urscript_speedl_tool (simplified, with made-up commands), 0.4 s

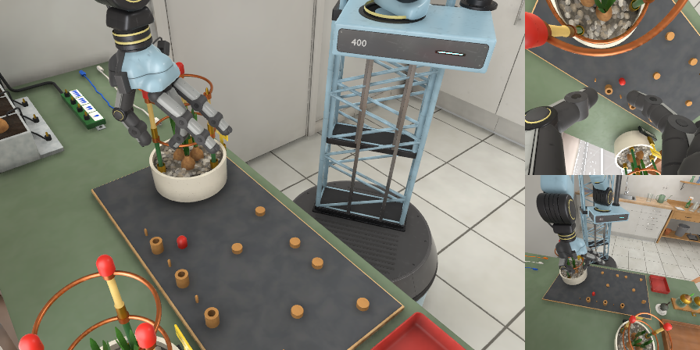R -198 457 693, 7 100 -3, 95 -8 -30, 38, tips 0 -32 176, 30 124 157, 0 30 178, -30 124 157. Camera 684, -1 62 78, 100 1 0

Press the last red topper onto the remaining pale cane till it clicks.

speedl(in_tool([-0.078, 0.053, 0.188, 0.03, 0.00, 0.48]), a=5)
rq_move(191)
set_thumb([0.000, 0.000, 0.000])
set_index([0.000, 0.000, 0.000])
set_middle([0.000, 0.000, 0.000])
set_ring([0.000, 0.000, 0.000])
